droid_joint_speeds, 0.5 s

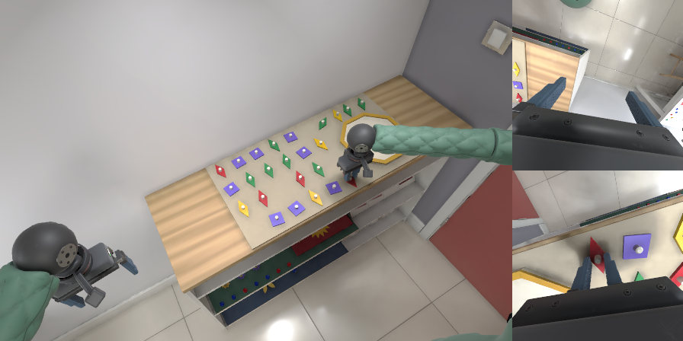R joints 40 63 -56 114 66 -86 53, 643 -385 33, 0 -1 -100, 15 99 -1, 23. L joints 82 72 -75 122 92 -97 49, 626 396 324, 0 0 -100, 0 100 0, 110. Torso joints 797. Base. Camera 264 186 990, 51 -26 -82, -55 -83 -8

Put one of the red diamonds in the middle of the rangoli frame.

[-0.01, -0.01, 0.00, -0.01, -0.01, 0.01, 0.00, 1.00, 0.00, 0.00, 0.00, 0.00, 0.00, 0.00, 0.00, 0.00, 0.000, 0.000, 0.000, 0.000]
